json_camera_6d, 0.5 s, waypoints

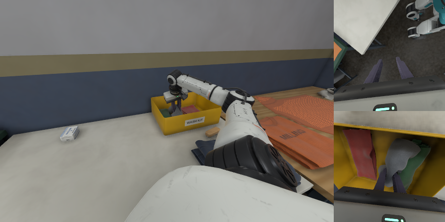R 63 -2 807, 9 62 78, -94 32 -15, 22. L -398 333 -113, -10 79 60, 91 32 -28, 51. Base. Head -66 29. Camera 460, 0 -88 -48
{"right": {"position": [0.063, -0.002, 0.807], "rotation": [0.339, 0.714, -0.612, -0.936, 0.318, -0.148], "gripper": 0.022}, "left": {"position": [-0.398, 0.333, -0.113], "rotation": [0.414, -0.521, 0.747, 0.905, 0.321, -0.277], "gripper": 0.051}, "base": [0.000, 0.000, 0.000], "head": [-1.150, 0.499]}

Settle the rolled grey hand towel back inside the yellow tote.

{"right": {"position": [0.076, 0.002, 0.825], "rotation": [0.330, 0.712, -0.620, -0.942, 0.291, -0.167], "gripper": 0.022}, "left": {"position": [-0.398, 0.333, -0.113], "rotation": [0.414, -0.521, 0.747, 0.905, 0.321, -0.277], "gripper": 0.051}, "base": [0.000, 0.000, 0.000], "head": [-1.150, 0.499]}
